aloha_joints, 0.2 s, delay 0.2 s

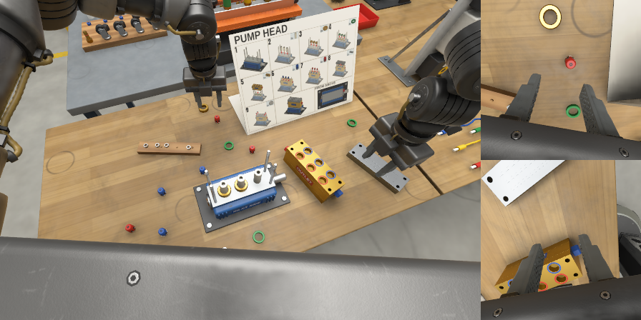R joints 111 48 -121 132 -69 0 58, 398 -311 141, 0 0 -100, -92 -39 0, 44. L joints 103 7 -127 79 -57 15 -9, 607 122 108, 7 1 -100, 12 -99 0, 49. Torso joints 742. Base. Head 3 60. Camera 117 3 620, 50 2 -87, 5 -100 0
[1.806, 0.118, -2.218, 1.378, -0.990, 0.270, -0.163, 0.45, 1.931, 0.830, -2.113, 2.311, -1.206, -0.002, 1.017, 0.40, 0.742, 0.000, 0.000, 0.000, 0.050, 1.051]

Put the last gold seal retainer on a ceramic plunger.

[1.661, 0.117, -2.223, 1.030, -0.975, 0.338, -0.886, 0.45, 1.935, 0.831, -2.113, 2.311, -1.207, 0.003, 1.017, 0.40, 0.740, 0.000, 0.000, 0.001, 0.049, 1.051]
